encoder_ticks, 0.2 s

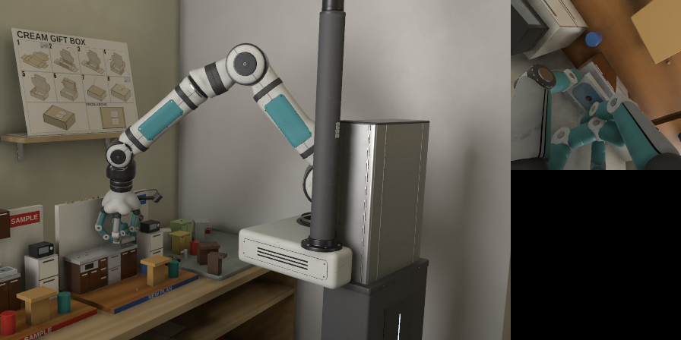R joints -35 30 101 -14 46 -53, 544 286 128, 16 -11 -98, -13 98 -13, 41, tips 0 -41 148, -13 3 121, 10 20 135, -9 20 135, 20 7 93. Torso joints 636. Base. Camera -687 1110 534, 66 -74 -14, -74 -67 3
1650,2387,3197,1886,2571,1440,41,0,-41,148,-13,3,121,10,20,135,-9,20,135,20,7,93,636,0,0,2048

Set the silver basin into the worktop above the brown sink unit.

1647,2389,3204,1870,2559,1456,25,0,-24,142,-15,5,119,9,13,132,-9,13,132,20,6,94,636,0,0,2048
